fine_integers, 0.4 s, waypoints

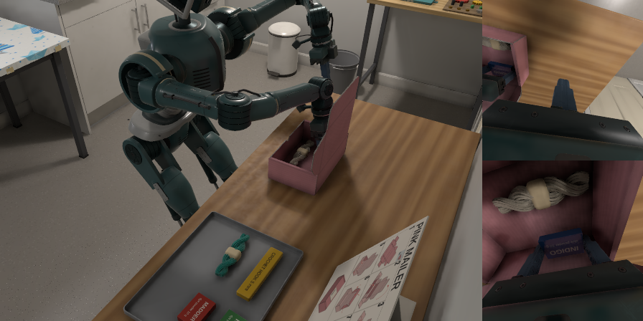R 531 41 852, 25 -1 -97, 0 100 -1, 73. L 422 246 973, 26 0 -96, 0 100 0, 0. Base. Camera 872 -1025 1682, -41 66 -63, 85 53 0
53128,4055,85235,29,28843,-93,7332,42232,24601,97347,-37,28757,26,0,0,0,0

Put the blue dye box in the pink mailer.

53055,4035,82021,20,28824,-64,8832,42216,24601,97357,-35,28753,25,0,-6,-4,-2
